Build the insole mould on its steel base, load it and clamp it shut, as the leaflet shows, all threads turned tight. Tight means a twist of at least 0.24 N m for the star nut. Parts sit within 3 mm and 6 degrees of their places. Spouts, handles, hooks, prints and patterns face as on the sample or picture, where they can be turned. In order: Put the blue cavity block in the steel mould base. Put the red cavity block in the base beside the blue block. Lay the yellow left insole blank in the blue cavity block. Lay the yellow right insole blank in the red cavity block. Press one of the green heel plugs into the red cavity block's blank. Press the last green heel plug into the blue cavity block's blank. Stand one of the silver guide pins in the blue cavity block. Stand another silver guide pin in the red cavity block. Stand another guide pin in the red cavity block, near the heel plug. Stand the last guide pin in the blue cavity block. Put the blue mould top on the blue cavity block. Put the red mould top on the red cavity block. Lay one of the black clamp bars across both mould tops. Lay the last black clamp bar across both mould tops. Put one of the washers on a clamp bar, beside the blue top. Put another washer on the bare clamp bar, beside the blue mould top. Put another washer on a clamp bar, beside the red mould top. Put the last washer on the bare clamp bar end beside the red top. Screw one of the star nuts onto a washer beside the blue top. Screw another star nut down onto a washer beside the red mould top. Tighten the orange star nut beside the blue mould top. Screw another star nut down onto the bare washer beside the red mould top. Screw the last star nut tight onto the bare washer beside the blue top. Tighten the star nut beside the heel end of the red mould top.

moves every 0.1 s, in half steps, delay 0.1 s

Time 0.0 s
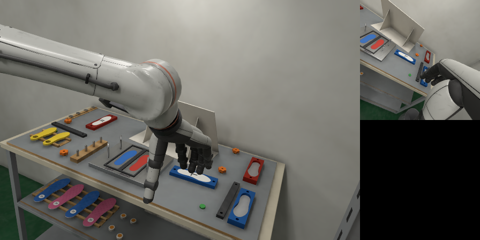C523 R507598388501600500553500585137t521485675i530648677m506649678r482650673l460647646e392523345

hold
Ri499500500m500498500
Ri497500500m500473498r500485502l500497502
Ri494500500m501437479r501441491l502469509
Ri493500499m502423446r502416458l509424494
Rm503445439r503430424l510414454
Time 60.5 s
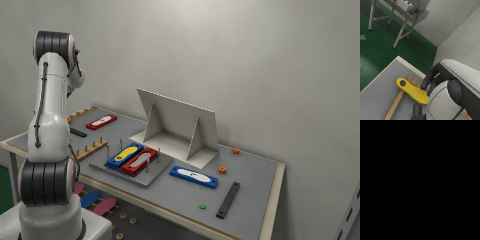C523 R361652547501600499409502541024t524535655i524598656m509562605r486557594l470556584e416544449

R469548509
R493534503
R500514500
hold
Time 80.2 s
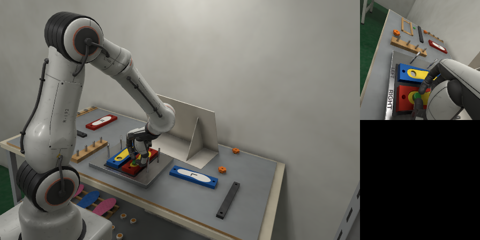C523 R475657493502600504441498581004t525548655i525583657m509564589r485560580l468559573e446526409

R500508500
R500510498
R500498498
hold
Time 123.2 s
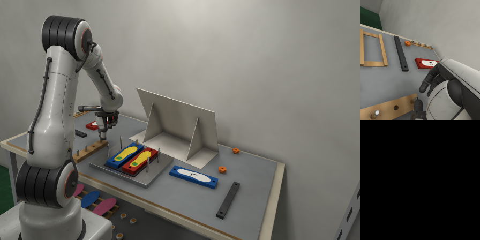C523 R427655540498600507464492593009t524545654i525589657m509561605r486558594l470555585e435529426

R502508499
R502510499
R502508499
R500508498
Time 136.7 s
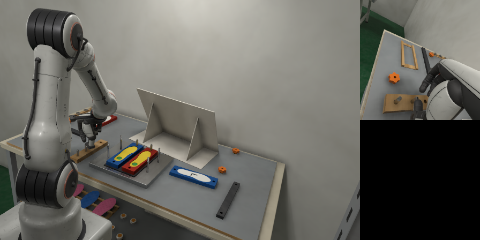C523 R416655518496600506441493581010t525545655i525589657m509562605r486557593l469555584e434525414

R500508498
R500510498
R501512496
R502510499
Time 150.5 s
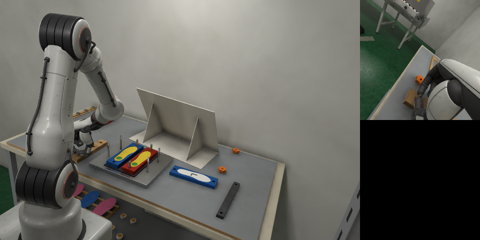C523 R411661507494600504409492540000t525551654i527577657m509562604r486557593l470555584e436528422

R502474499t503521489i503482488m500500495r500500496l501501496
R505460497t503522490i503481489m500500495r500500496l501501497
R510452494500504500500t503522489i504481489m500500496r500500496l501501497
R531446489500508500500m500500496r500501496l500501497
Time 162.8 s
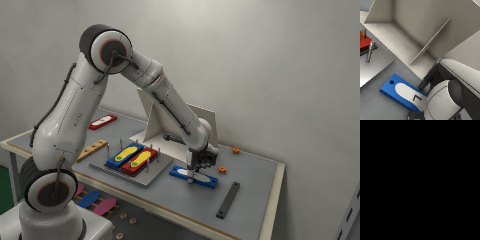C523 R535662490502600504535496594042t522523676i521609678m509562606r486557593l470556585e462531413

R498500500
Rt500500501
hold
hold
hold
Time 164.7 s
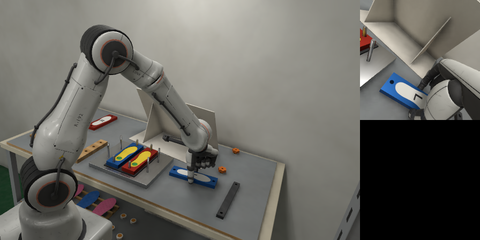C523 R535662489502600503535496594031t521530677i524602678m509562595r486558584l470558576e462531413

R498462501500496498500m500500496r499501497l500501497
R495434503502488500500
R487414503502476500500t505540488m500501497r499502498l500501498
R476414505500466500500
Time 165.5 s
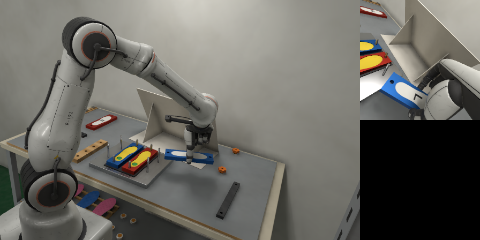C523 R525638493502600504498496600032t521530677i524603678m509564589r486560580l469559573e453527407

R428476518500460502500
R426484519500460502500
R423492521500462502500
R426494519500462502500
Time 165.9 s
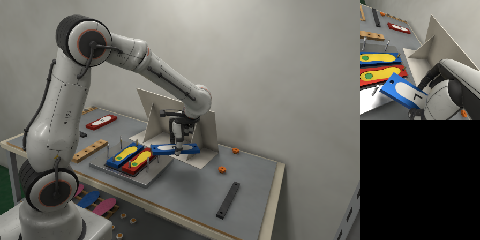C523 R509635497502600504470497595032t521530677i524603678m509564589r486560580l469559573e450526408

R426496518499462504500t506540488i502463488m500500499r500501499
R426496519499462504500
R424496519500462502500
R424496519500460502500
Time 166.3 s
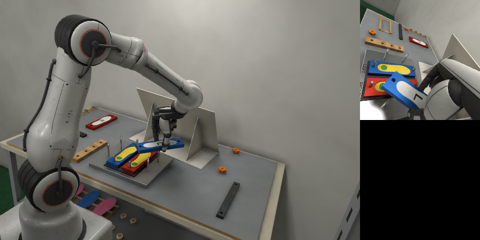C523 R493635502500600503444498583032t524530677i520602677m509564589r486561580l469559573e449526411

R426496519500462502500
R426498519500462502500
R424498519500462502500t501540488i506464489
R424502519500462502500
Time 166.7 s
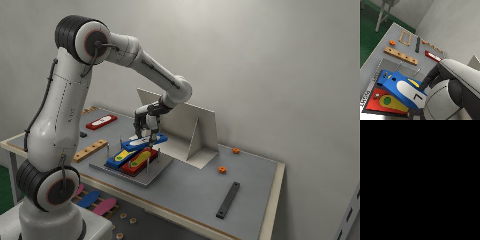C523 R477635506500600502423499563032t524530677i520602678m509564589r486561580l469559573e448527415

R423508521500462502500
R428518518501468502500
R448530510501480502500
R470532503500490502500
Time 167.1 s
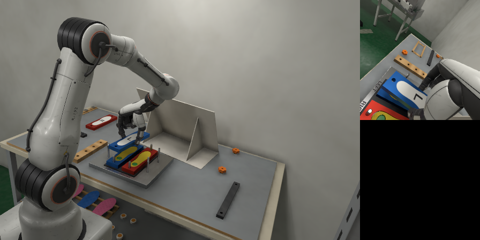C523 R463640511500600502410499544032t523530677i520602678m509564589r486561580l469559573e448529421

R488518499
R496504499501500502500
R500494498t501540488
hold
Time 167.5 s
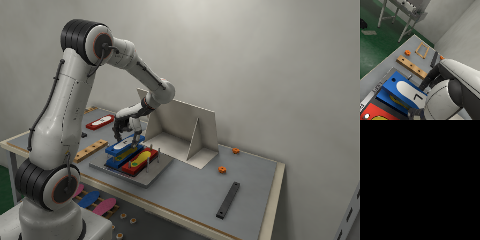C523 R461643511499600502410498543032t523530677i520602678m509564589r486561580l469559573e449530423

hold
hold
R500496498500496500500
R501498496500492500500
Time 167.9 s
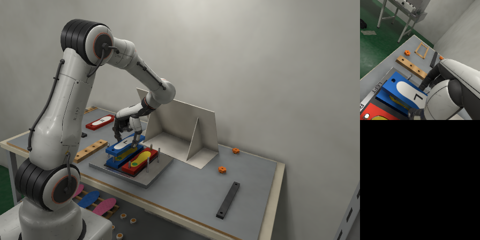C523 R461643511498600502409498542032t522530677i520602678m509564589r486561580l469559573e449530423

R501500496500492500500
R500500498500492500500
R500500498500494500500t501540488i506463489
R500502498
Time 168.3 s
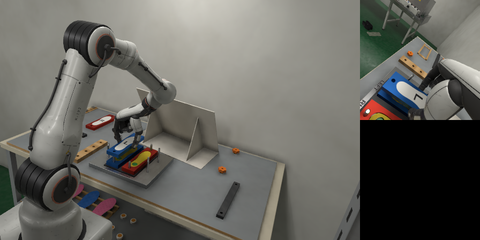C523 R461644511498600502407498536032t522530677i520602678m509564589r486561580l469559573e450531425

R500504498
R499504498
R499508496
R500496498
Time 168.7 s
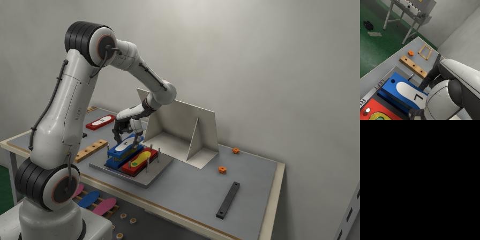C523 R461645511498600502407498536032t521530676i521602678m509564589r486561580l469559573e450531425

hold
hold
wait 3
R499492496
R499490496
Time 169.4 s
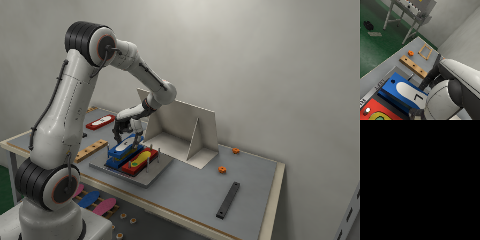C523 R461644511498600502407498536032t520530676i521603678m509564589r486561580l469559573e450531425

R500486498
R500486498
hold
R499494498
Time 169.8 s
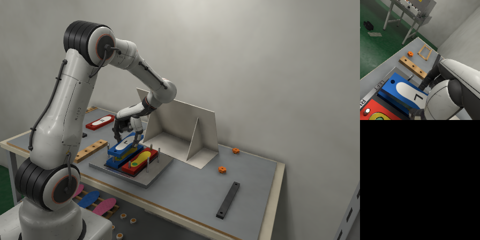C523 R461643511498600502407498536032t520530676i521603678m509564589r486561580l469559573e449530424

hold
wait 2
R500496498500502500500
R501498496500504500500
R499498496500506500500
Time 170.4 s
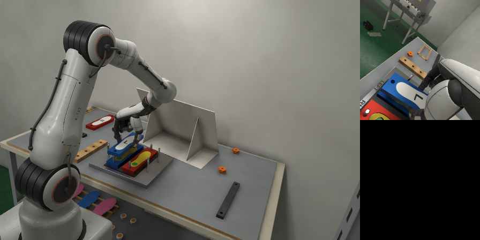C523 R461643511498600502407498538032t520530676i521603678m509564589r486561580l469559573e449530424

R499500496500506500500
R499502498500504500500
R500504498
R499504498
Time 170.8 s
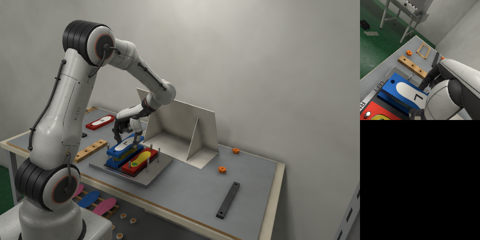C523 R461644511498600501409498540032t520530676i521603678m509564589r486561580l469559573e449530424

R500504498
R500504498
R500506498
R499506498
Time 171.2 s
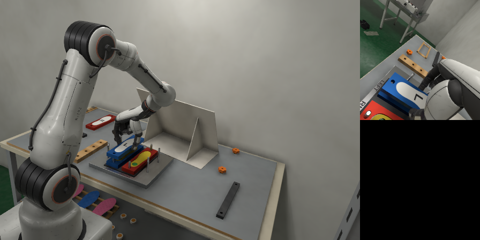C523 R461647511498600501409498540032t520530676i521603678m509564589r486561580l469559573e450531425

R499506496
R501506496
R500506498
R500506498
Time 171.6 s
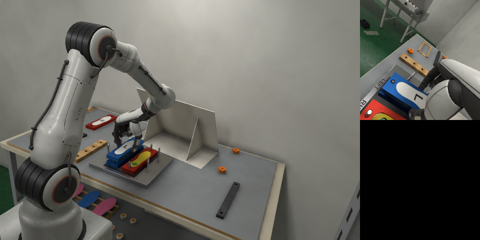C523 R461649511498600501409498540032t520530676i521603678m509564589r486561580l469559573e450531426

R499506498
R499506498
R500504498
R500504498
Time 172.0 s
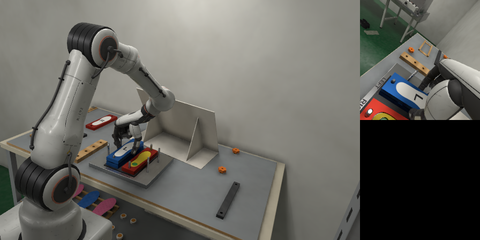C523 R461651511498600501409498540032t520530676i521603678m509564589r486561580l469559573e451532427

R500502498
hold
R501498496
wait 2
R499500498t502530493i504471493
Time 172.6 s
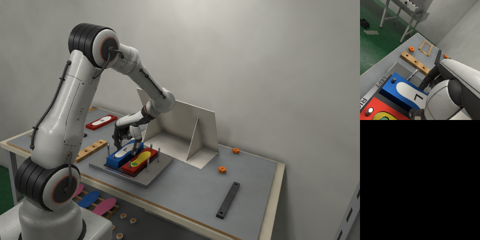C523 R461652511498600502409498540033t520529677i521603678m509564589r486561580l469559573e451532427

Rt501510498i502490498
Rt500499500i500501500
Rt500499500i500501500
Rt500499500i500502500
R500498498t500499500i500502500
Rt500494500i500505500m500499503r500499502l500499502
Rt501493500i500506500m500499508r500500505l500500504
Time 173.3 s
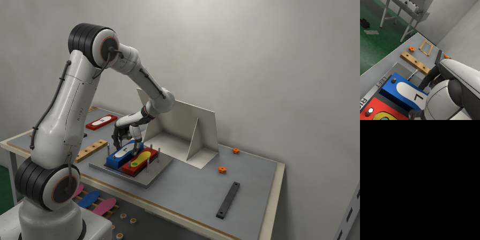C523 R461652511498600501409498540039t520526677i521608678m509563590r486560581l469559574e451532427

Rt501496500i500503500m500498512r500498505l500498504
Rm500498510r500497509l502496505
Rt501497500m500500508l501497505
Rt501497500r500499507l501500503
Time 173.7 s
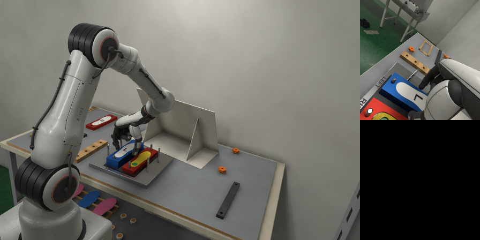C523 R461652511498600501409498540040t521525676i521610678m509561602r486557589l470555579e451532427

Rm500501503r500500503l501500502
Rt501496500r500500503l501500503
R501496496
R500482498l500500502
R498464501t501496501l500500502
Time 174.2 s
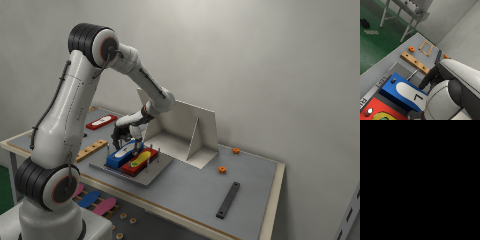C523 R461651511498600501408498540042t521523676i521610678m509562605r486557594l470555583e451532427

R484444523502500500500t500500501
R471438546502500499500t499502500
R459452570505500497500t499503500
R449470587507500497500
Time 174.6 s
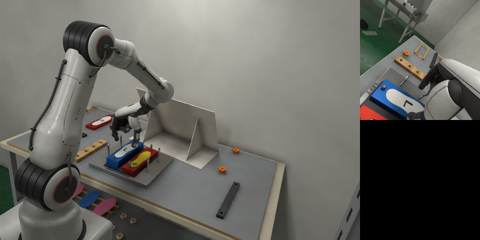C523 R456639520500600503408498540042t521523677i521610678m509562605r486557594l470555585e448531427

R443484593509502498500
R443492595509502498500
R445498594511500498500
R445500594511500498500
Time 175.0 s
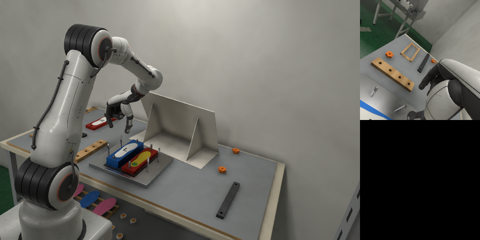C523 R446637539502600507409499541042t521523677i521610678m509562605r486557594l470555585e446536437

R443500593511502498500
R443498595511502496500
R445498594513500497500
R445500596513500499500
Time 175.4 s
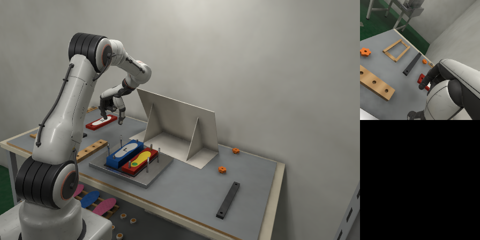C523 R432637563504599513409499541042t521523677i521610678m509562605r486557594l470555585e442544449

R445502594511502498500
R445504594511502498500
R445510592513500497500
R445522592513500497500
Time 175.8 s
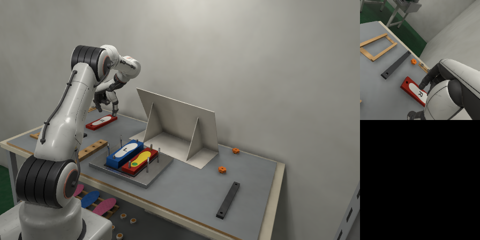C523 R420638584507598518409499541042t521523677i521610678m509562605r486557594l470555585e438557463

R452542583511500498500
R460560573511500498500
R477566544
R492558519
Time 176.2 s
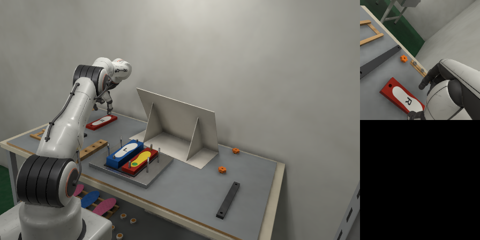C523 R412648599509597522409499541042t521524677i521610678m509562605r486557594l470555585e434574474

R501534502
R502512499
hold
hold
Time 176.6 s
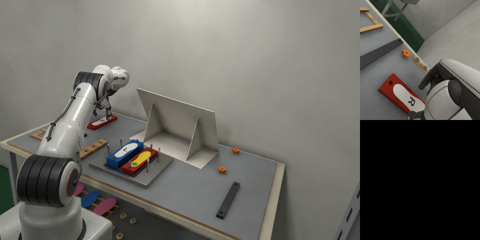C523 R412654601508597523409498541042t521524677i521610678m509562605r486557594l470555585e434575474

hold
R503502497502502500500
R504506499
R504508499502500500500
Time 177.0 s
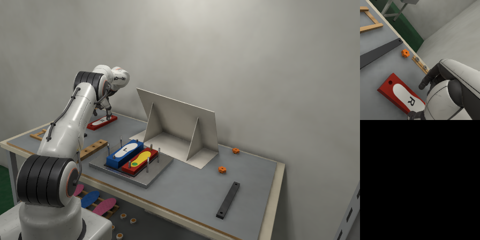C523 R412655601508597524409497542042t521524677i521610678m509562605r486557594l470555585e434575474

R503508497
R501508496
R500508498
R502510499
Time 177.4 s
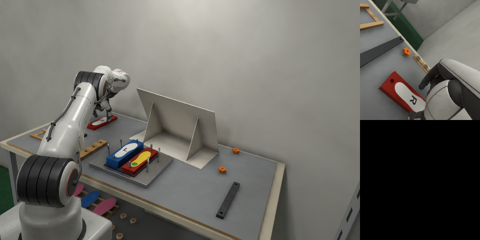C523 R412657601508597525409497542042t521524677i521610678m509562605r486557594l470555585e435575474

R502508499
R501508496
R501510496
R501510496
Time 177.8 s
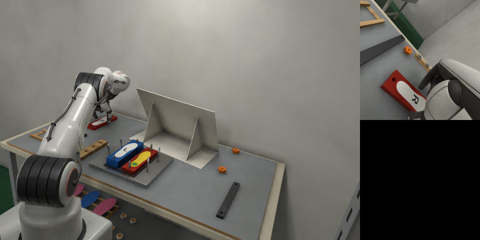C523 R412659601508597525409497542042t521524677i521610678m509562605r486557594l470555585e435576475

R500508498
hold
hold
hold
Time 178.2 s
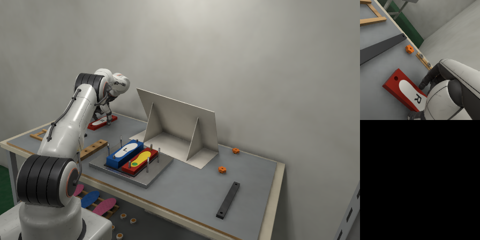C523 R412661601508597525409497542042t521523677i521610678m509562605r486557594l470555585e435577475

hold
hold
hold
R501496496
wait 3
Rt500506500i500495500
R503498497t500512500i500489500
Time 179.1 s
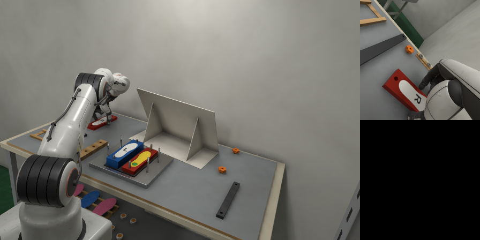C523 R412661601508597525409497542040t521525677i521609678m509562605r486557594l470555585e435576475

Rt500506500i500493500
Rt501505499i501496500m500500499r500500499l500500499
R500498498t501513497i502487498m500500496r500500496l501500496
Rt502522495i503479495m500500495
Rt501522495i502479495m500500495r500500496l501501496
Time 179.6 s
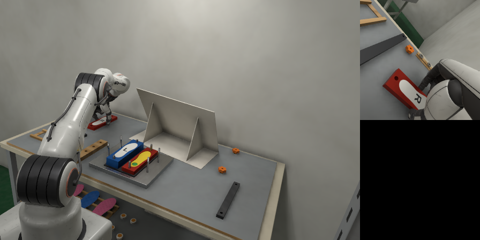C523 R413661601508597525409497542032t521530677i522604678m509562602r486557592l470555582e435577475

Rt502525495i503476495m500500496r500500496l501501496
Rm500500496r500500496
Rm500500496r500501496l500501497
Rm500500496r499501496l500501497
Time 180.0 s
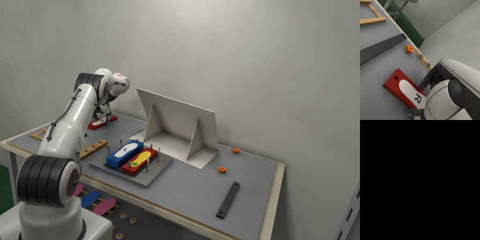C523 R413661601508597525409497542031t521530677i522603678m509562597r486557587l471556578e435577475

Rm500500496r499501496l500501497
Rm500500496r499501496l500501497
R501482496
R501458496m500501497r500502498l500501498
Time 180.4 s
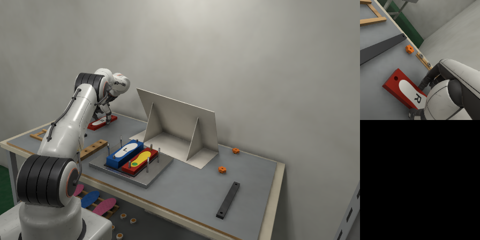C523 R413661601508597524409497542031t522530677i522603678m509562591r486558581l469558574e435576475

R507428489
R516402475
R529402457i502476494m500501499r499502498l500501499
R540416442
